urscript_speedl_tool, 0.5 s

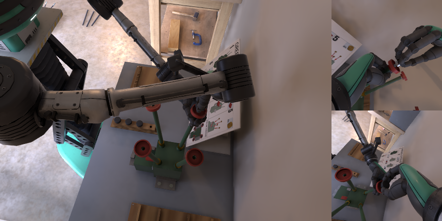R 102 472 291, -17 98 -11, 31 16 94, 20, tips 14 29 124, 23 62 125, 6 65 125, -10 43 56, -22 42 51. L 91 539 266, -15 -13 -98, -97 -15 17, 0, tips 16 -45 122, 24 -51 125, 5 -42 121, -10 -43 56, -22 -42 51. Base. Camera 883, 2 87 49, 100 -2 0

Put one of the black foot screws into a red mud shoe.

speedl(in_tool([-0.002, 0.001, 0.014, 0.00, 0.00, 0.00]), a=5) # right
rq_move(242) # right
set_thumb([0.000, 0.000, 0.000]) # right
set_index([0.000, 0.000, 0.000]) # right
set_middle([0.000, 0.000, 0.000]) # right
set_ring([0.000, 0.000, 0.000]) # right
set_little([0.000, 0.000, 0.000]) # right
speedl(in_tool([0.000, 0.000, 0.000, 0.00, 0.00, 0.00]), a=5) # left
rq_move(255) # left
set_thumb([0.000, 0.000, 0.000]) # left
set_index([0.000, 0.000, 0.000]) # left
set_middle([0.000, 0.000, 0.000]) # left
set_ring([0.000, 0.000, 0.000]) # left
set_little([0.000, 0.000, 0.000]) # left
set_base([0.000, 0.000, 0.000])
